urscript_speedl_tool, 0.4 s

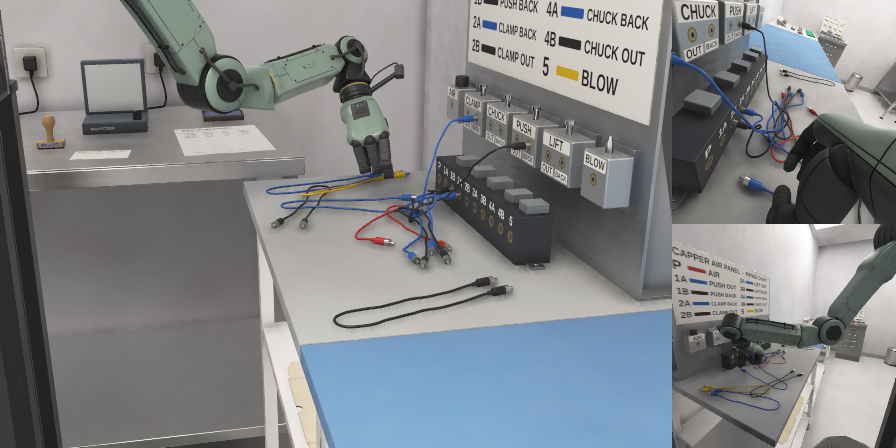R 102 426 1572, 29 96 3, -2 4 -100, 10, tips 22 36 129, 23 77 130, 8 52 89, -13 48 80. Base. Camera 477, 0 32 95, 100 1 0

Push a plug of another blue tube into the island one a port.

speedl(in_tool([0.018, 0.003, 0.040, -0.02, -0.05, -0.02]), a=5)
rq_move(234)
set_thumb([0.000, 0.000, 0.000])
set_index([0.000, 0.000, 0.000])
set_middle([0.000, 0.000, 0.000])
set_ring([0.000, 0.000, 0.000])
set_base([0.000, 0.000, 0.000])
